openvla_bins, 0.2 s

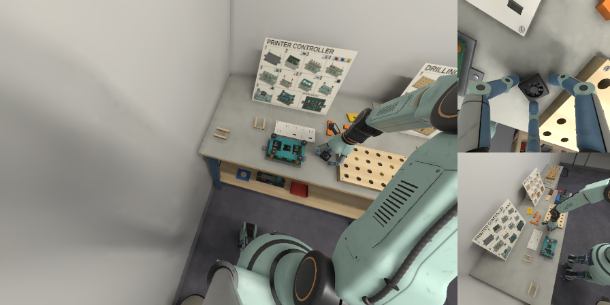R 463 15 723, -1 45 89, 96 25 -12, 56, tips 0 -36 146, 31 18 147, -31 18 146. Base. Camera 669, 0 -45 -89

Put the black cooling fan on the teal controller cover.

128 128 128 128 128 128 83 128 130 128 126 127 128 130 127 128 128 128 128
